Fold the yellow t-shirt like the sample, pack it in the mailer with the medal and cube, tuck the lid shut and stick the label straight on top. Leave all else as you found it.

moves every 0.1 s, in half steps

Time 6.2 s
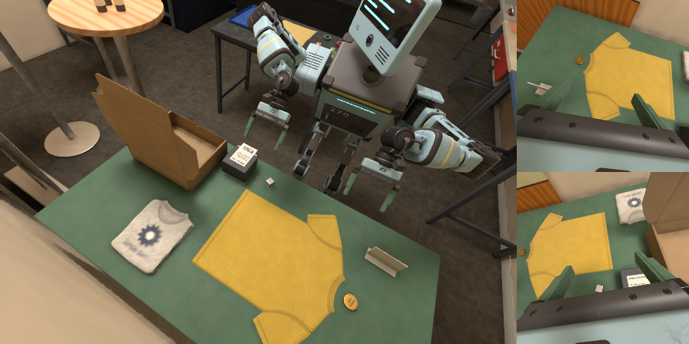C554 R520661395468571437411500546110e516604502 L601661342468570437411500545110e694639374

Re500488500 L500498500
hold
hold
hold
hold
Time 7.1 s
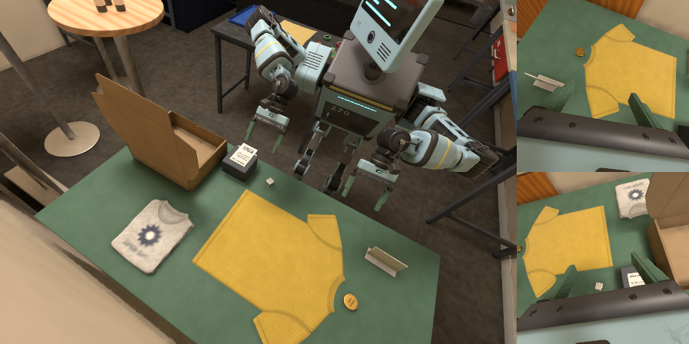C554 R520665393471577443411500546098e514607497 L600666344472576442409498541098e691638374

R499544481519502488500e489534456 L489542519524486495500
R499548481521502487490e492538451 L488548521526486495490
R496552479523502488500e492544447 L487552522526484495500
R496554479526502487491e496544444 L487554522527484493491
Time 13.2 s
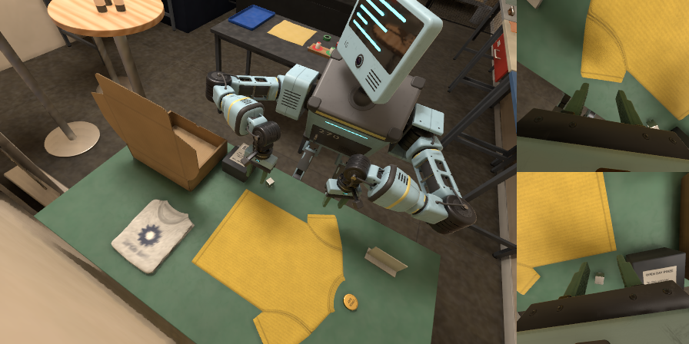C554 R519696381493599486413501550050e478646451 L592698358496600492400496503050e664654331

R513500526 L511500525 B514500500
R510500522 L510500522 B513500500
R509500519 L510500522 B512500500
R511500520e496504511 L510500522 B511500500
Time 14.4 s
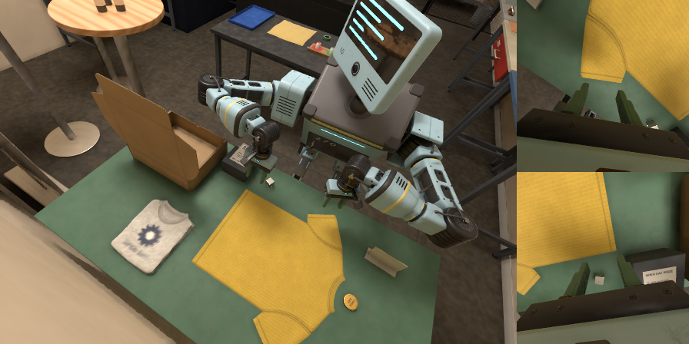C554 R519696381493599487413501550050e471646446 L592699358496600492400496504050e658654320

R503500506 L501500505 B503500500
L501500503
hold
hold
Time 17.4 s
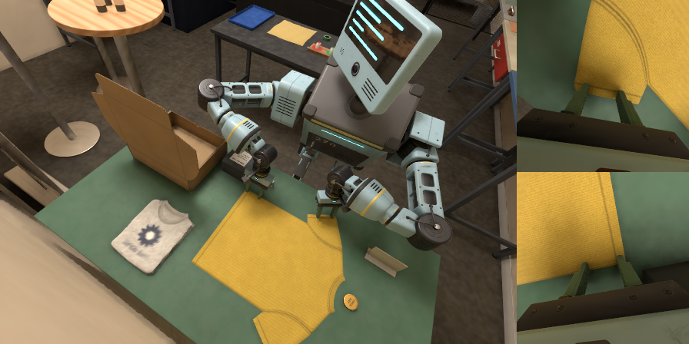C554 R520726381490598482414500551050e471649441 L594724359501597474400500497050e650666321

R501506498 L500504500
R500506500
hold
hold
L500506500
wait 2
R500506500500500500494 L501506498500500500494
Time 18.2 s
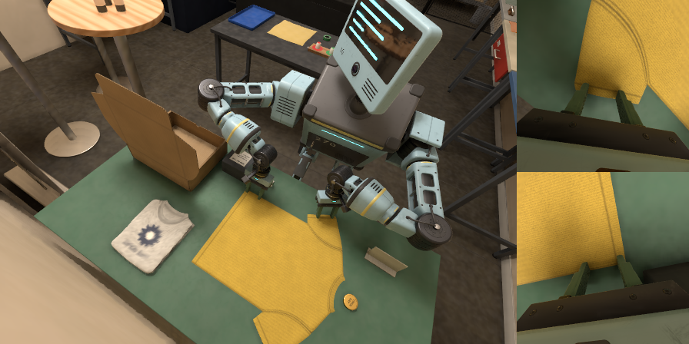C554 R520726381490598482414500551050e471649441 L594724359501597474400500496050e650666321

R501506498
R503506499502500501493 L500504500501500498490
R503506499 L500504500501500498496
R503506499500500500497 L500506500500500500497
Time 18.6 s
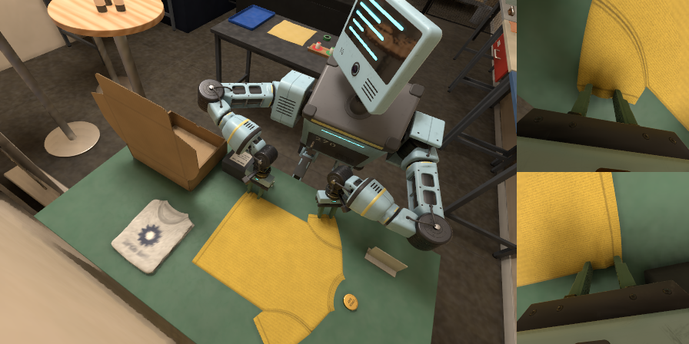C554 R520726381489598482414500551037e471649440 L594724358501597474400500496040e650666321

R504506498 L500506500500500500490
R503506499500500500496 L500506500500500500493
R503506499 L501504498501500498505
R503506499502500501495 L501506498501500498497
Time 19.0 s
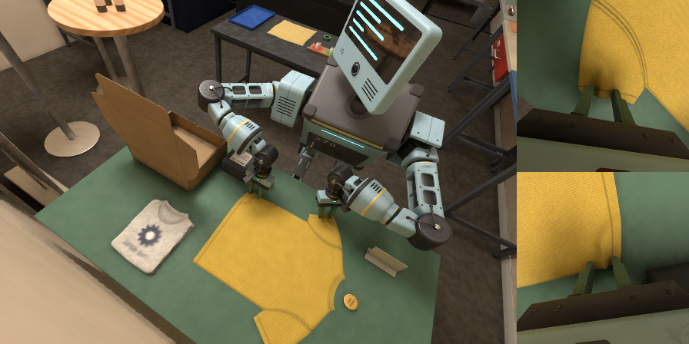C554 R521726380489598481414500551028e471649439 L594724359501597474400500496033e650666321

R504506498
R503506499501500498496 L500504500500500500495
R503506499
R501506498502500501496 L500506500500500500496
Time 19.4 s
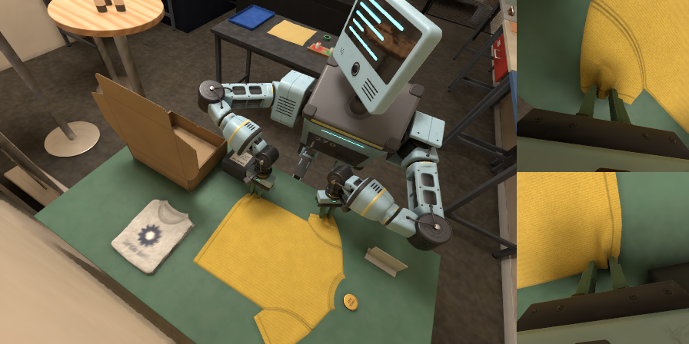C554 R522726380490598482414500551020e472649439 L593724359501597474400500496020e650666321

R504506498
R504506498500500500496 L501506498501500498495
hold
R501506498500500500495 L500504500500500500496
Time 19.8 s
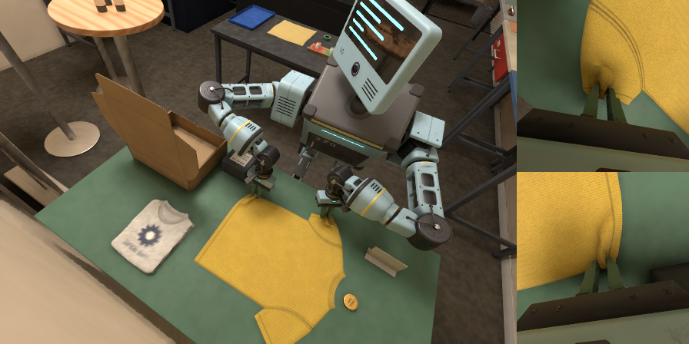C554 R522726380489598481414500551011e472648437 L593724359501597474400500496012e650666321

R503506499
R503506499503500499497 L501506498500500500497
R503506499
R503506499500500500497 L501506498500500500497
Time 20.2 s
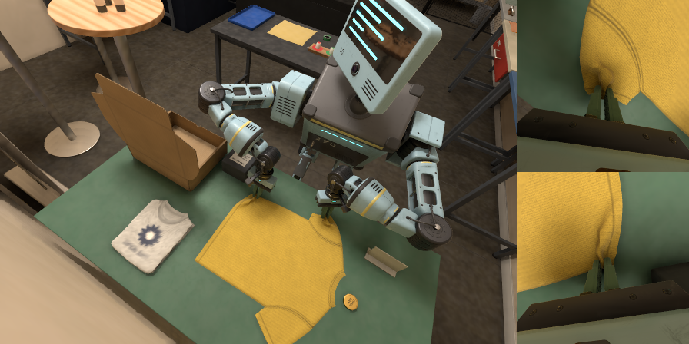C554 R523726379489598482414500551004e472648436 L593724358500597474400499496004e650666321

R504506498
hold
R504506498
hold
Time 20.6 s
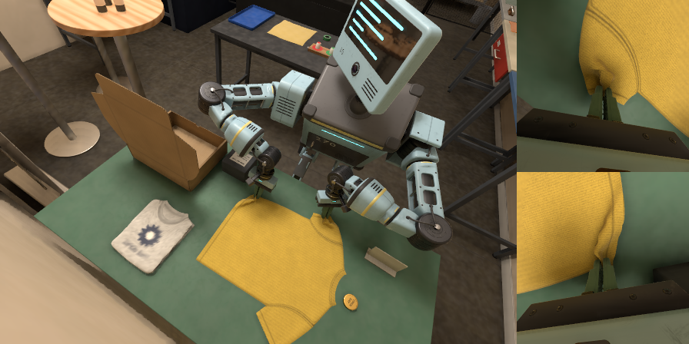C554 R524726379489598481414500551004e473648436 L593724358500597474400499496004e650666321

R501506498503500499490 L500504500501500498490
hold
R500506500500500500500 L501506498
hold
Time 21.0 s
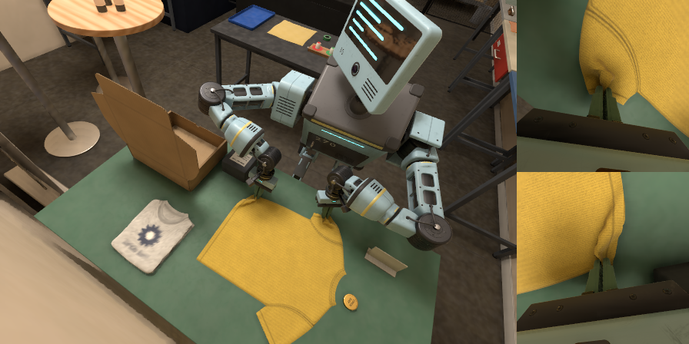C554 R524726379489598482414500551004e473648435 L594724358501597474400500496004e650666321

hold
R498500499 L499496497500502500500
R497494498503500499500 L497486494
R498490496 L496478491502504501500
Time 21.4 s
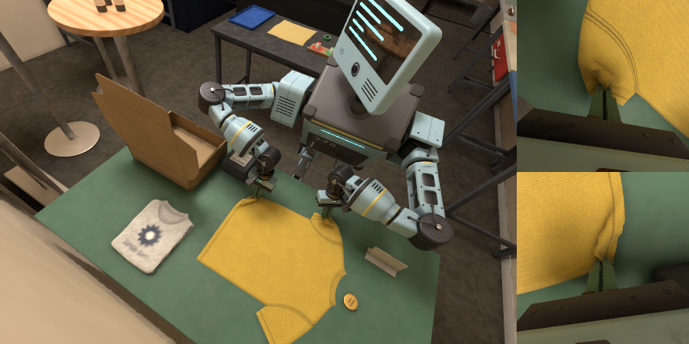C554 R523725378490598483414500551004e473648435 L593722358500597474400500498004e650665320

R499486495501500498500 L496474491503504499500
R497484494501502498500 L493474491503506499500
R496484495503502499500 L493474489503506499500
R496484495503500499500 L492472486502506501500
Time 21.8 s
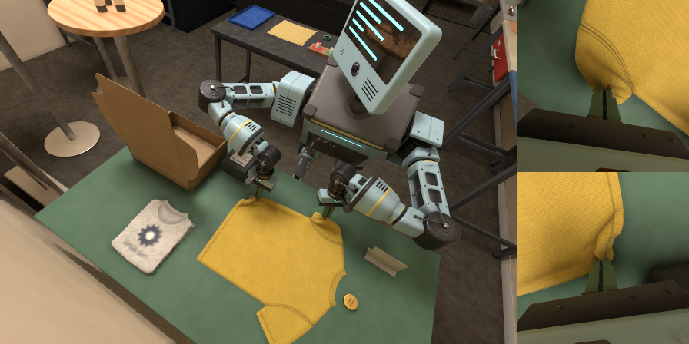C554 R523722377490598484414500552004e473646435 L592716355499597476400500502004e652662320

R495482493 L490470485503506499500
R495482493504500498500 L490470485503508499500
R495484493 L490470482504510500500
R494484490504500498500 L489472480504510500500
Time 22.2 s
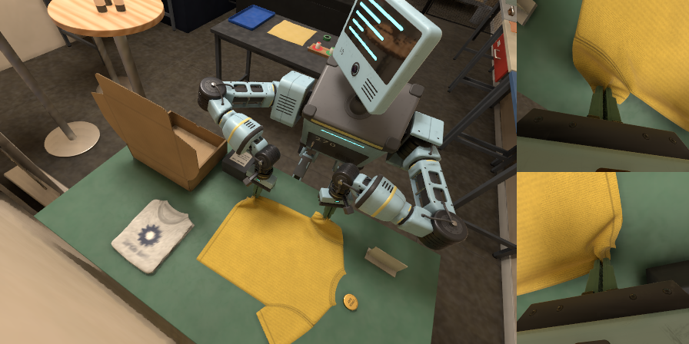C554 R522718376492599486414500551004e473644436 L590710352498598479400500509004e654658319

R494482487504500498500 L487472479504512500500
R494484487504500498500 L485472475504512500500e510478499
R493484489504500498500 L485472475504512500500
R491484488504500498500 L484474472505514499500
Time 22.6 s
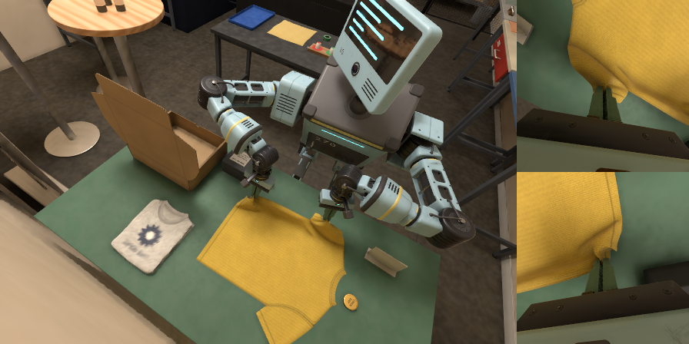C554 R520714373494599489414500551004e474641435 L587704347497598483402500518004e656654319

R492484486504500498500 L482474471505516499500
R491486483506500497500 L481476468505516499500
R490488482506500497500 L481478468505516499500
R490490482506500497500e501506491 L481480466507518500500
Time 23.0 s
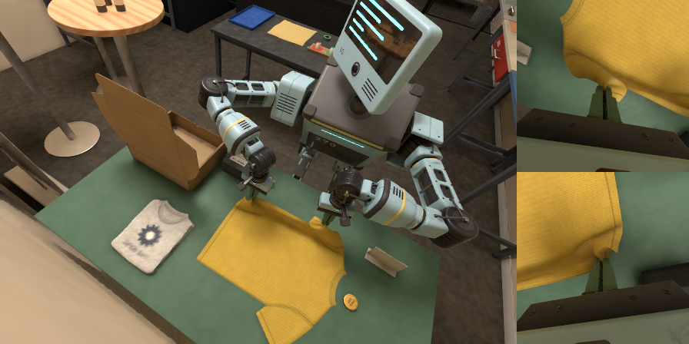C554 R518711369496600494414500551004e474640433 L582698340496599488405500530004e656652319

R490490485505500496500e502504492 L479482465507518500500
R489492484505500496500e505496491 L479488465506518497500
R490494482506500497500e505498487 L479490465506518497500
R489492480506500497500e505502484 L478488462505520499500
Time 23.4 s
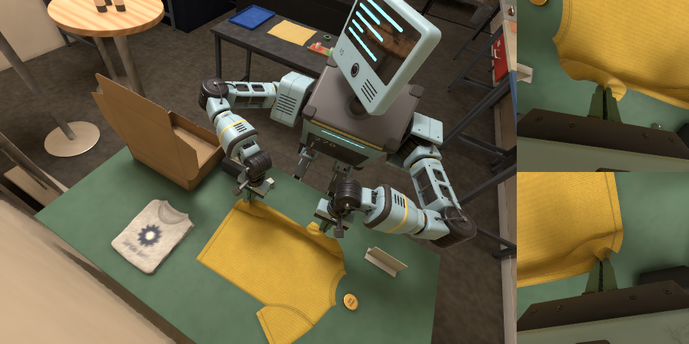C554 R516709366499600498414500551004e475640431 L578695332497600494410500543004e655652319

R490496482506500497500e506498485 L479494465505518499500
R493500489e503502490 L487502479504512498500
Re501500498 L495500493
hold
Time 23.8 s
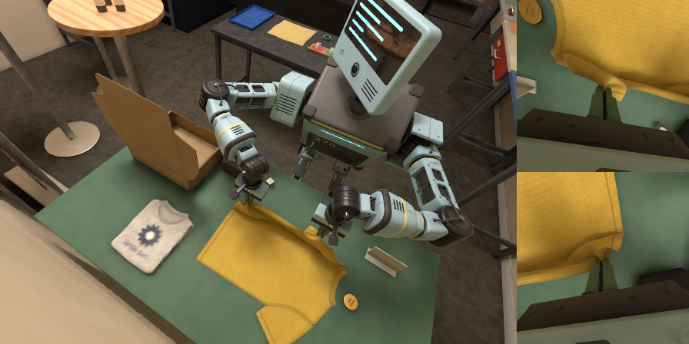C554 R515709364500600500414500551004e476640429 L575695328498600496413500550004e652651320

hold
R500498500
hold
R499502502
hold
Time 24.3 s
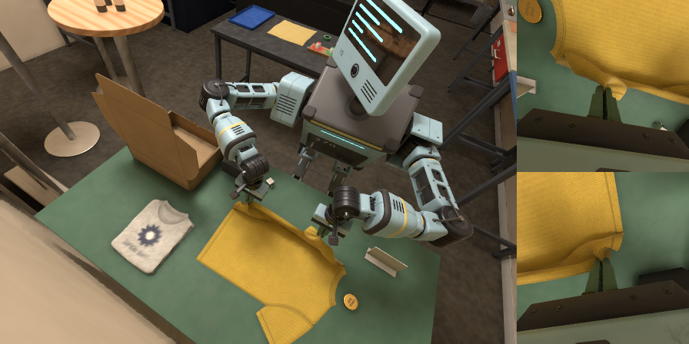C554 R515709364500600500414500551004e476640429 L575695328498600496413500550004e652652320

R500502500
hold
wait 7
R495498493503500499500 L491498483504508498500
R491494483504500498500 L482496467506516497500e476492505
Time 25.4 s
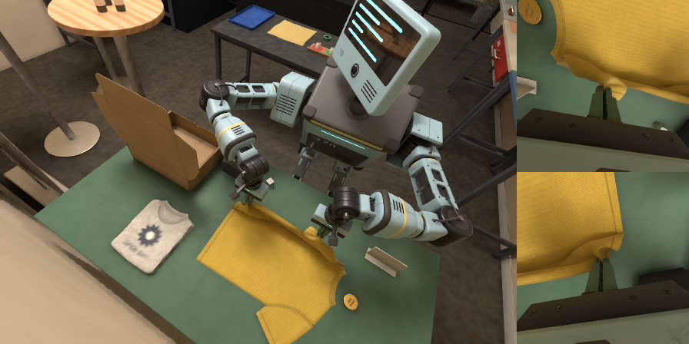C554 R514709363500600501414500551004e476640428 L575695327498600497414500551004e651652320

R489498480505500496500e506506482 L477502461506520497500
R489502480506500497500 L477508461505520496500
R490508482506502497500 L479514465505518496500
R490506482505502496500 L479512465505518496500
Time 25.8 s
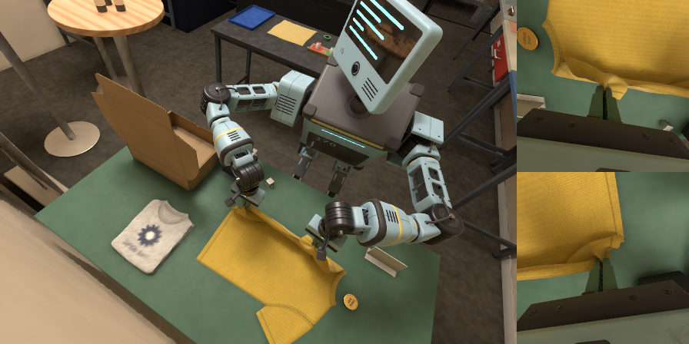C554 R512709359503600505414500551004e478641424 L570695319501600502422500562004e645652321

R489508484505500496500 L481516466503518495500
R489510484505500499500 L481518468503516495500
R490512485505500499500 L483520469505516496500
R493512484504500498500 L483522469504516498500
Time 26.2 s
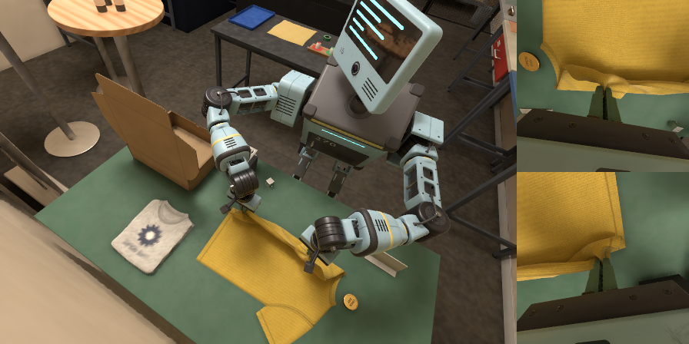C554 R510712355505599510414500551004e479642421 L566700311506600506431500573004e637653323

R492512486504500498500 L484524472502514497500
R491514488504500498500 L485526475502514497500
R493514489504500498500 L486526476502514497500
R495514488504500498500 L486526476502512497500
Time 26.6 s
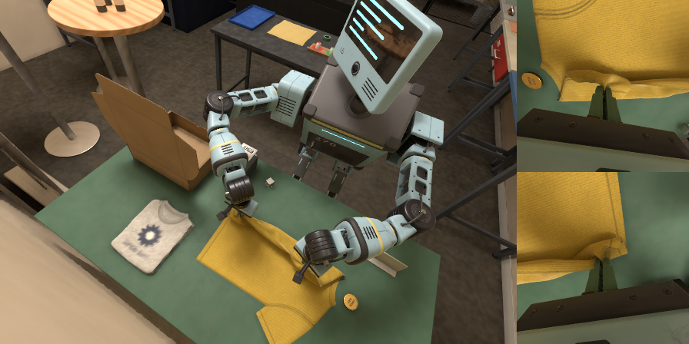C554 R508714352507599513414500551004e481644417 L562705305509599508439500580004e630656326

R494514490504500498500 L489526480502510497500
R493514491 L490528482499510497500
R493514491503500499500 L490528482499508497500
R495514493503500499500 L490526485501508498500
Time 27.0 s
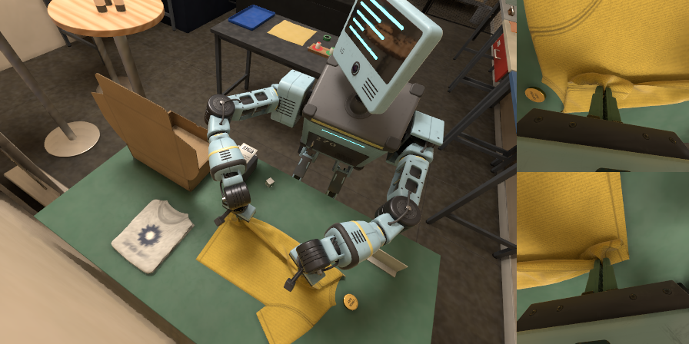C554 R507717351509599515414500551004e482646415 L560711302512599508445500583004e622658330

R497516494 L491526488501508498500
R497516494501500498500 L493524489501506498500
R497514494 L494522490501506498500
R498512496501500498500 L494524490
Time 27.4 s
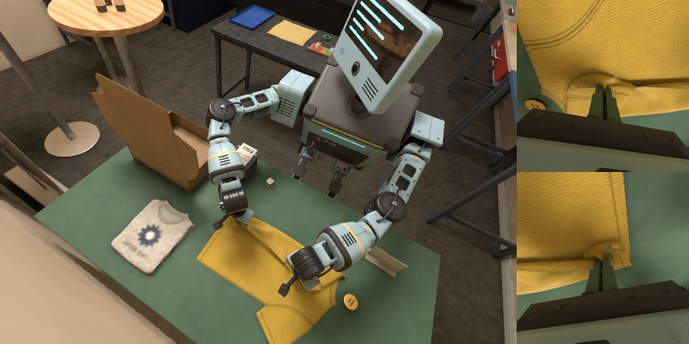C554 R506721349510598517414500551004e483648413 L558717299514599509449500586004e615660335

R498512496503500499500 L496524491499504497500
R498510496 L495518493
R498506499 L498510496
L500504500500502500500
